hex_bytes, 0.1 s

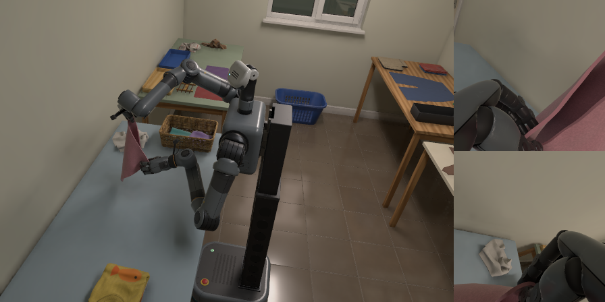R -372 894 1492, 23 92 33, -59 -13 79, 0, tips 15 37 124, 24 50 125, 6 50 126, -13 48 121. L -302 1098 1434, -71 42 57, 62 -1 78, 14, tips 17 -32 124, 25 -62 125, 6 -62 124, -14 -62 121. Base. Camera 2098, 5 57 82, 100 -9 0

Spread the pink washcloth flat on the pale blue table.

800800800800800800FFF800800800800800800800800800800800800800800800800800800DBB800800800800800800800800800800800800800800800
